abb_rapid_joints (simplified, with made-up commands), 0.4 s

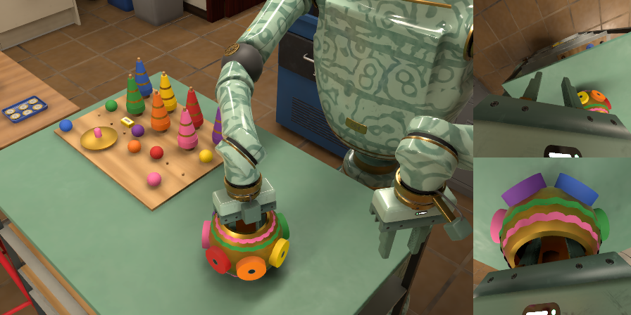R joints 76 -5 -69 48 95 -104 17, 574 28 928, 4 10 -99, -90 44 1, 46. L joints 100 53 -90 96 130 -113 135, 501 296 1057, 1 0 -100, 81 -59 1, 40. Torso joints 354. Base. Camera 1050 468 1700, -54 -53 -65, -69 72 -2
T_ROB_R: MoveAbsJ [76.2,-4.6,-68.8,47.6,94.9,-104.2,16.5], v10, fine, tool0;
T_ROB_R: g_MoveTo 45.9;
T_ROB_L: MoveAbsJ [100.0,52.8,-89.8,96.1,129.8,-113.4,134.6], v10, fine, tool0;
T_ROB_L: g_MoveTo 39.6;
Set_torso [354.1];
Set_base [0.0,0.0,0.0];

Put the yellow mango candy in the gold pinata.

T_ROB_R: MoveAbsJ [76.6,-4.0,-68.6,48.8,95.8,-105.4,17.7], v20, fine, tool0;
Set_base [0.2,0.0,0.0];
